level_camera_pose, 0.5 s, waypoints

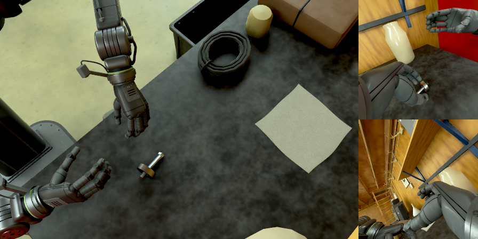R -182 663 211, 51 -2 86, 78 -42 -47, 69, tips 13 -2 105, 17 80 106, 4 80 106, -11 81 102, -23 79 90. L -132 768 322, -24 91 -33, -65 11 75, 32, tips 13 -17 104, 18 -62 106, 3 -62 105, -11 -63 102, -23 -63 91. Camera 919, 0 91 41, 100 0 0
R455666303551498586578458453069t500500500i500500500m500500500r500500500l500500500 L467692331476591467435511575032t500500500i500500500m500500500r500500500l500500500

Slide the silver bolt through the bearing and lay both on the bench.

done
